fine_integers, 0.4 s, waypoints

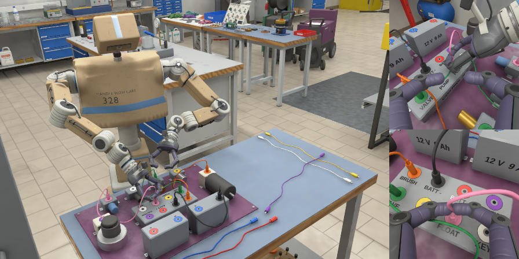R 591 45 72, 56 52 -64, 65 -76 -3, 0, tips 0 -8 127, 0 4 127. L 492 82 138, 78 -48 -41, -52 -85 0, 26, tips 0 22 130, 0 -21 130. Base. Camera 1706 -95 906, -87 23 -44, 28 96 -4
59052,4498,7225,-24330,-8820,-11124,0,0,-829,12692,0,417,12728,49228,8222,13849,23237,-6513,15061,2582,0,2182,13012,0,-2060,13021,0,0,0

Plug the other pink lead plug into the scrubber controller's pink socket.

59139,4483,6390,-24349,-8735,-10926,0,0,1373,11124,0,-2735,9976,49240,8193,13838,23229,-6514,15060,2668,0,2184,13010,0,-2132,13017,9,6,6
